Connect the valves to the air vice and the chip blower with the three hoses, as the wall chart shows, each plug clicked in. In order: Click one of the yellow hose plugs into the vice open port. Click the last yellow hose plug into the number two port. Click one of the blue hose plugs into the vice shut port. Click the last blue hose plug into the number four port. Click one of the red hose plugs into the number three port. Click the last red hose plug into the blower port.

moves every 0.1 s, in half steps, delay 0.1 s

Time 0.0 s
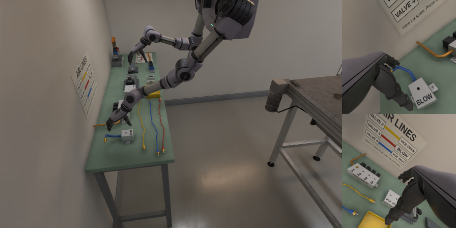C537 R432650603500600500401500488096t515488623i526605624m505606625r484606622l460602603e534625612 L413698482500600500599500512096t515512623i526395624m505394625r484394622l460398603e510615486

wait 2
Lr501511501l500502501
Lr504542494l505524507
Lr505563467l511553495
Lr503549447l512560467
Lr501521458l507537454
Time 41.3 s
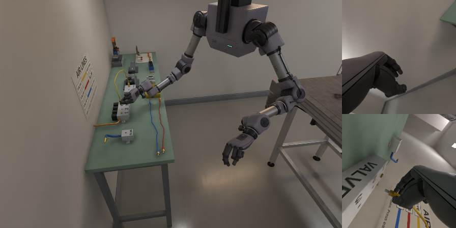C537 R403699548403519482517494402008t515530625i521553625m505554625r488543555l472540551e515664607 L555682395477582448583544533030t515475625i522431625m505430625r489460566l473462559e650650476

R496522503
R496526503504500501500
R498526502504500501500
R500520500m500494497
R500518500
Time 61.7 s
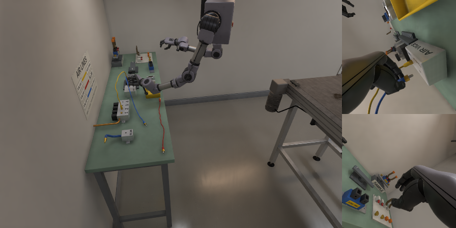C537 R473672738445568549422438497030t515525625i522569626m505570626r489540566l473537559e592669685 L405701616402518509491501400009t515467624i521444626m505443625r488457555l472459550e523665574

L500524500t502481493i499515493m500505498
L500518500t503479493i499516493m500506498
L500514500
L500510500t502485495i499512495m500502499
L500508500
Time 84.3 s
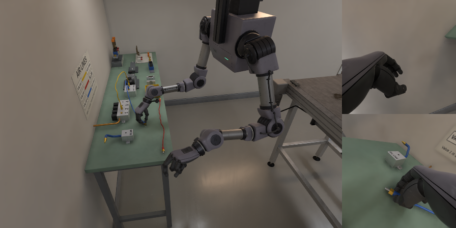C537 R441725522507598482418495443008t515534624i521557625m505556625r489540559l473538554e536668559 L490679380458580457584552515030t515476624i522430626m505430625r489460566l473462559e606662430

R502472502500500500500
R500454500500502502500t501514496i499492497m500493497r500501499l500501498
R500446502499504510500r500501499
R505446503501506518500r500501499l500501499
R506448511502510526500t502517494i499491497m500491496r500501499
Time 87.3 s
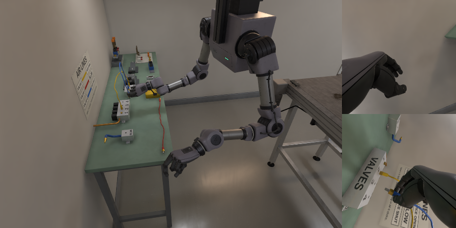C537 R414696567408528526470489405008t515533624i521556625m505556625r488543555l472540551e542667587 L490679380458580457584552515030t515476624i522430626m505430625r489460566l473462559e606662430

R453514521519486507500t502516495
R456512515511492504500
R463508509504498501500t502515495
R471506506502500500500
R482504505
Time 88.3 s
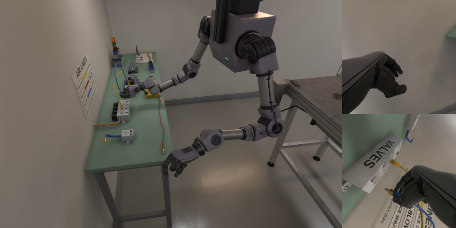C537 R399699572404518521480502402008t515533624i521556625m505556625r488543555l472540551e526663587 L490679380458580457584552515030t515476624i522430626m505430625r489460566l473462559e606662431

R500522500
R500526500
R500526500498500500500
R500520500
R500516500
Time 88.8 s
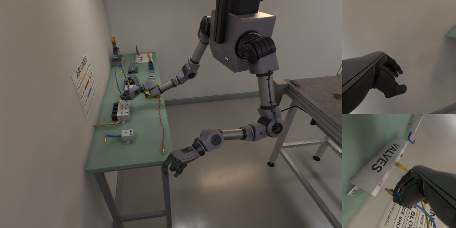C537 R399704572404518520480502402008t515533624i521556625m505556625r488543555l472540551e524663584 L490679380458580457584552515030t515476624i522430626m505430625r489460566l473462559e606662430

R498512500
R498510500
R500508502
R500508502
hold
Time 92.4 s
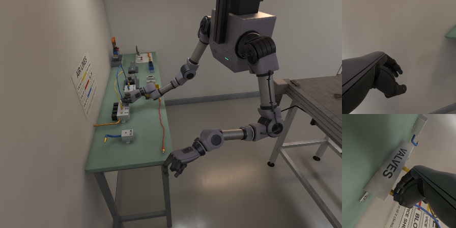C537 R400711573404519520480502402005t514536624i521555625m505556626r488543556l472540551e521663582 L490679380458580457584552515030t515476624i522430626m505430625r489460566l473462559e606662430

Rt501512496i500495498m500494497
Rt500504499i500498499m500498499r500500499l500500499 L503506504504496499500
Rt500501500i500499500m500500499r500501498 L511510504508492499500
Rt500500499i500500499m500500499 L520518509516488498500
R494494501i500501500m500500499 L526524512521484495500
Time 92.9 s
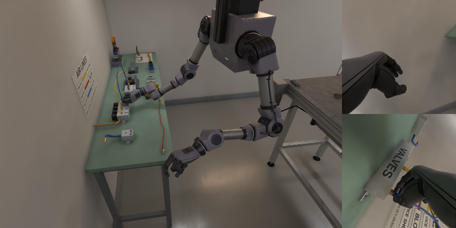C537 R400711573404519520480502402007t514534624i521556625m505557626r488542557l472539552e521663582 L491679380459581458584551517030t515476624i522430626m505430625r489460566l473462559e607662431

R500494500t499500499m500501500 L533530515525480494500
R510496499t499498500i500502500m500503500 L535530517526478496500
R527498494t500494500i501506500m500507500r500499503l500499503 L537530521528478496500
R543498492t501492501i501510500m500509500r500499505l500499504 L538530523527478494500
R553490488498500498500t501493500i501510500m500509500r500499505l500499505 L538530525529476494500
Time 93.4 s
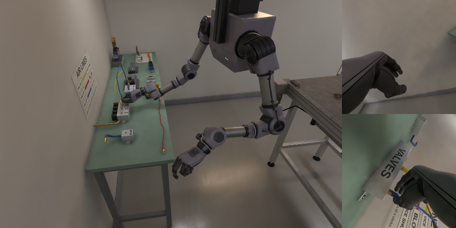C537 R401710573404518520480502402012t514532624i521558625m505559625r488543556l472539551e524664583 L499687385468590470581542541030t515476624i522430626m505430625r489460566l473462559e611662435

R557484492493502497500t500496500r500499505l500499505 L536530525530476496500
R556476498485504494500r500499505 L534530527528476496500
R553472502478506491500r500499504 L537530529527476494500
R542468510472508488500l500500501 L539532529525476494500
R533468515470510486500 L538530527525476494500
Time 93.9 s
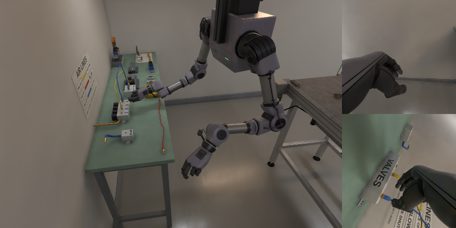C537 R416705571405525521477493403030t515524624i522569625m505570625r489541565l473538559e542666589 L510695393477597490569523568030t515476624i522430626m505430625r489460566l473462559e615663442

R523464517468512487500 L536530527523476495500
R517462518466514487500 L532526524520476495500
R509460519468514487500 L525520519514482496500
R505458518468514487500 L518514512510488497500
R502454514468514487500
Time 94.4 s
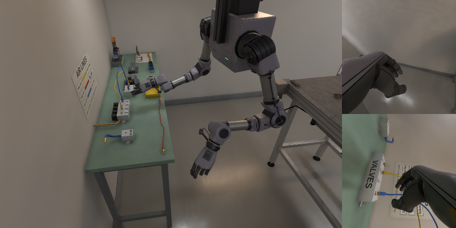C537 R423697576412543521464470412031t515524624i523570625m505570625r489540566l473538559e550664598 L519703400481598505554507584030t515476624i522430626m505430625r489460566l473462559e618663448

R499452508468514487500 L500502502
R496448501468514487500
R495448493470514486500 L500500500
R499444478472514486500
R504442469474514486500
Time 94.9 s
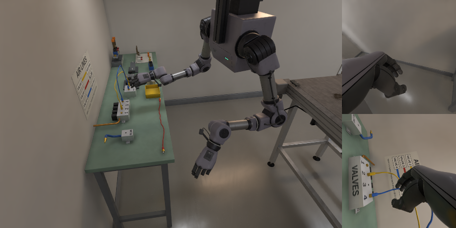C537 R423684577422560516449452429031t515524624i523570625m505570625r489540566l473538559e551661605 L520704401482598506552504585030t515476624i522430626m505430625r489460566l473462559e618663449

R508454473480510491500
R509466478489506494500
R504484487495504497500
hold
R500500500
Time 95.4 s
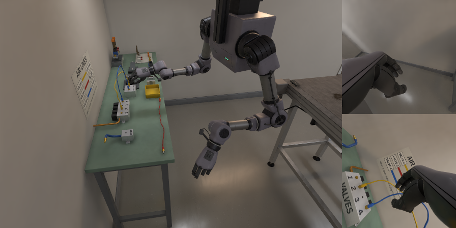C537 R425675571428569512439447441031t515524624i523570625m505570625r489540566l473538559e551662602 L520704401482598506552504585030t515476624i522430626m505430625r489460566l473462559e618663449

hold
hold
B500497495
B500493487
B500488477
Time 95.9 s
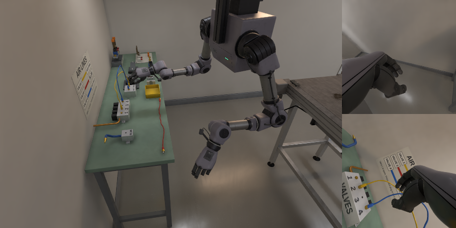C537 R425674571428569512439447441031t515524624i523570625m505570625r489540566l473538559e551662603 L520703401482598506552504585030t515476624i522430626m505430625r489460566l473462559e618663449

B500484468
B499479459
B499475450
B498471442
B498468436
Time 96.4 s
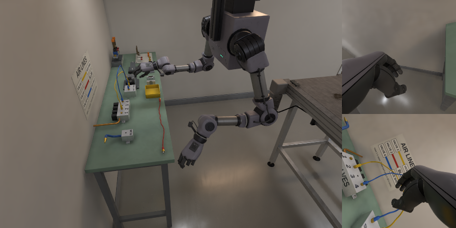C537 R431674599431569521432447450031t515524624i523570625m505570625r489540566l473538559e560662614 L503703419483598508563504578030t515476624i522430626m505430625r489460566l473462559e607663453

R500500500 B498465430
B498463426
B497460421
B497459419
B497458415
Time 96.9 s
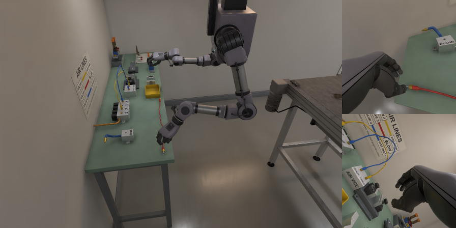C537 R450674647437569536422447466031t515524624i523570625m505570625r489540566l473538559e582662634 L479703454485598512579504562030t515476624i522430626m505430625r489460566l473462559e586663467

B497458416
B497458417
B497460420
B497461422
B498462425
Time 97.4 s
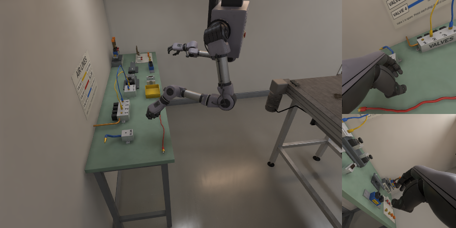C537 R497674706453569555416447494031t515524624i523570625m505570625r489540566l473538559e614662650 L461704515490598516595504532030t515476624i522430626m505430625r489460566l473462559e567663489

B498465431
B498469436
B498472442
B499475449
B500479459
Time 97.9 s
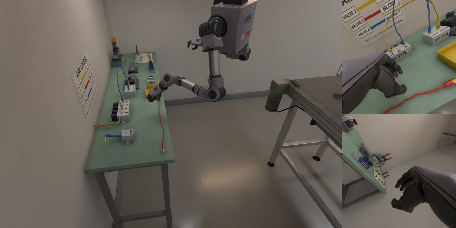C537 R540674736467569564417447514031t515524624i523570625m505570625r489540566l473538559e643662654 L460704558494598518599504509030t515476624i522430626m505430625r489460566l473462559e557663510

B500483467
B500488477
B500493487
hold
hold
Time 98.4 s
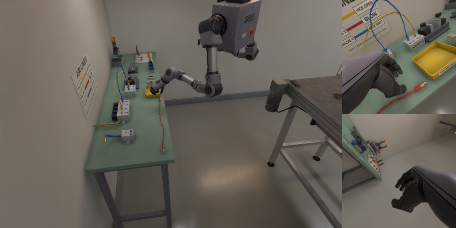C537 R566674748475569568419447524031t515524624i523570625m505570625r489540566l473538559e655662654 L465704582496598519600504496030t515476624i522430626m505430625r489460566l473462559e554663520

hold
hold
hold
L503514508500498500500
L504530516500494500500
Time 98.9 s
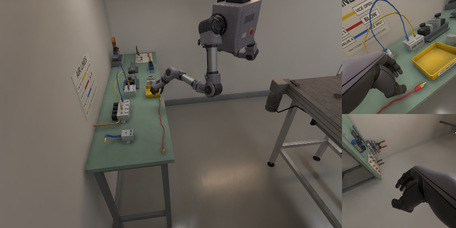C537 R566674748476569569419447524031t515524624i523570625m505570625r489540566l473538559e655662654 L465703582496598519600504496030t515476624i522430626m505430625r489460566l473462559e554663520

L506548527500488500500
L509562531500486500500
L509568531500488500500
L507562523500490500500
L504548512
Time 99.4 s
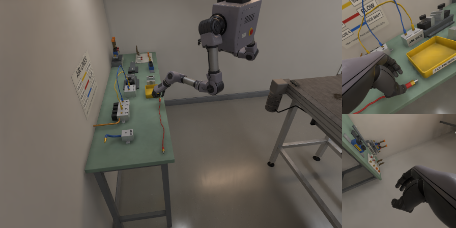C537 R566674748476569569419447524031t515524624i523570625m505570625r489540566l473538559e655662654 L466717588495598518600504505030t515476624i522430626m505430625r489460566l473462559e560667534

L502540502
L500528498
L500516500
L500508500
hold
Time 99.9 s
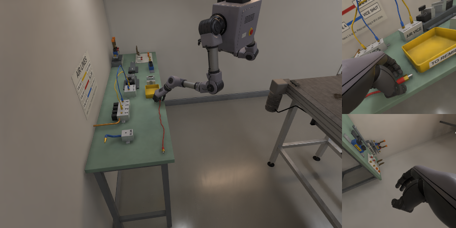C537 R566674748476569569419447524031t515524624i523570625m505570625r489540566l473538559e655662654 L466725590494598518600504508031t515476624i522430626m505431625r489460566l473462559e561667537

Lt501499500
hold
L502506500t501498500i500503499m500501500
Lt500495500i499507499m500504500
Li499506500
Lm500505500
Lt501495500i500504500m500504500
L500506500t501494500i499505500m500504500
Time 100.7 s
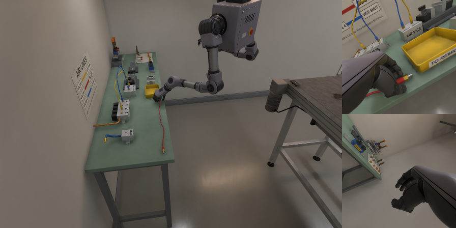C537 R566674748476569568419447524031t515524624i523570625m505570625r489540566l473538559e655662654 L467725590495598519600504508025t514475624i522436625m505435625r489460566l473462559e561667537

Li499505500m500504500
Lt501492499i500505500m500504500
Lt501492499i499506500m500505500
Lt501492499i499506500m500505500
Lt500499500i500503500
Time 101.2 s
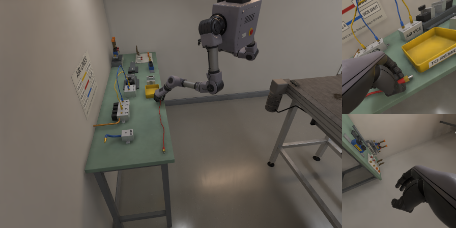C537 R566674748476569568419447524031t515524624i523570625m505570625r489540566l473538559e655662654 L466725590495598519600504508013t515471625i521444626m505442625r489460566l473462559e561667537

Li500501499m500504501
Li500500499m500505500
Lt501490498i499507498m500502499
Lt502481495i499511497m500504497r500500497l500500498
Lt502475491i499513495m500508495
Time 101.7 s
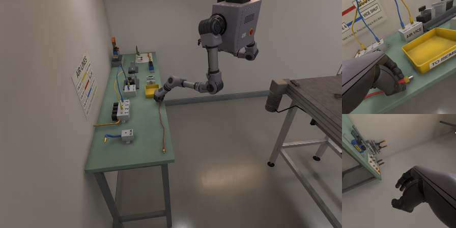C537 R566674748476569568419447524031t515524624i523570625m505570625r489540566l473538559e655662654 L466725590494598518600505508011t515471625i521446626m505446625r489460566l473462559e561667537

Li499513495r500500497l500500497
Lt502477492i499514494r500500497
Ll500500498
Lt503478492r500500497l500500498
hold
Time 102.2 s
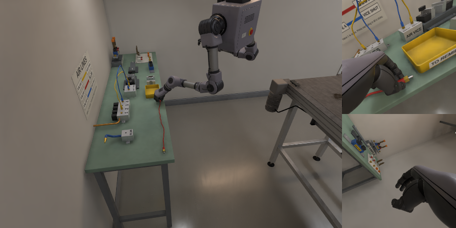C537 R566674748476569568419447524031t515524624i523570625m505570625r489540566l473538559e655662654 L466725590494598519600505508008t515469624i521446626m505446624r489460561l473462556e561667537

Lr500499497l500499498
hold
L504500499r500499498l500499498
L504492499
L502476500
L500458498500502502500t502484495i499511496m500505498r500499499l500499498
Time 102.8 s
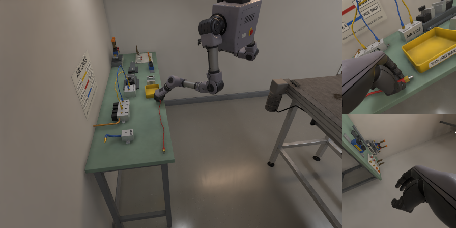C537 R566674748476569568419447524031t515524624i523570625m505570625r489540566l473538559e655662654 L467725590494598519600504508008t515469624i521446626m505446624r488459557l473461553e561667537

L498452498501508504500
L500456498499516504500r500498499l500499499
L500460498497524507500l500499500
L498466498496532511500
L497472496494536513500
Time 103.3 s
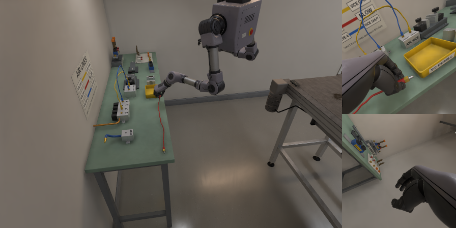C537 R566674748476569568419447524031t515524624i523570625m505570625r489540566l473538559e655662654 L466714590493598518600508497008t515469624i521446626m505445625r488457556l472460551e561666533

L495474495494536513500
L493474493494534515500
L491478491492534515500
L491480491490534516500
L489480492490534516500
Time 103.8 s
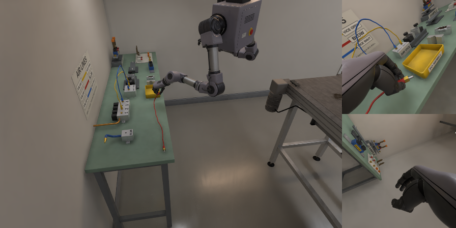C537 R566674748476569568419447524031t515524624i523570625m505570625r489540566l473538559e655662654 L465707588486598515592519466008t515469624i521446626m505445625r488457556l472460551e558663522

L487482492490532516500
L486484490488532516500
L486484490488532516500
L486484490488532516500
L484486488486532516500
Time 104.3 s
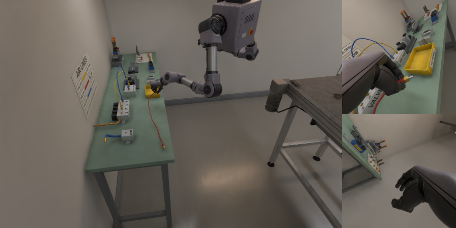C537 R566674748476569568419447524031t515524624i523570625m505570625r489540566l473538559e655662654 L462703586476597511576525440008t515469624i521446626m505445625r488457556l472460551e551658510

L484488488486532516500
L482490488486530518500
L482490488486530518500
L482492486484530516500
L480492485484532516500
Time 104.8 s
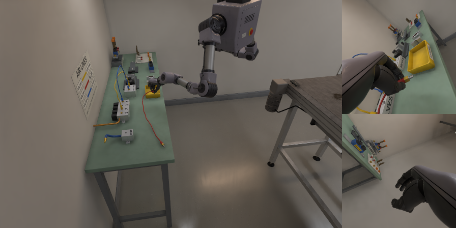C537 R566674748476569568419447524031t515524624i523570625m505570625r489540566l473538559e655662654 L456699582463593507549526417008t515469624i521446626m505445625r488457556l472460551e541651501

L480492485486530518500
L480492485486530518500
L478494485484530518500
L476494485485530520500
L473494484485528522500
